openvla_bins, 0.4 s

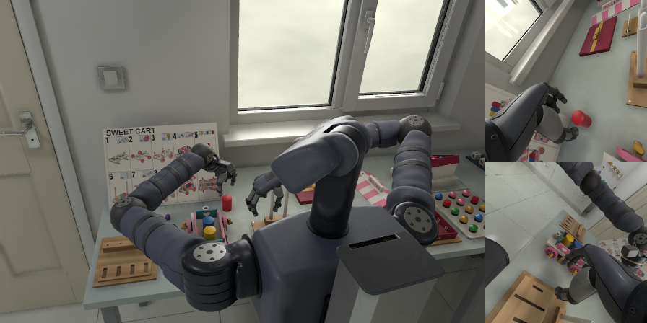R 70 148 1101, -3 85 53, -98 9 -20, 49, tips 14 15 124, 24 79 126, 6 79 126, -10 40 66, -21 39 60. L -58 96 1300, 0 83 56, -56 46 -69, 37, tips 15 -11 124, 16 -82 125, 6 -43 74, -10 -41 66, -21 -39 60. Base. Camera 868, 2 -85 -53

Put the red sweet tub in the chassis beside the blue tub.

128 128 128 128 128 128 129 128 128 128 128 128 128 128 128 128 128 128 128 128 128 128 129 135 133 128 129 128 97 128 128 128 128 128 128 128 128 128 128 128 128 128 128 128 128 128 128
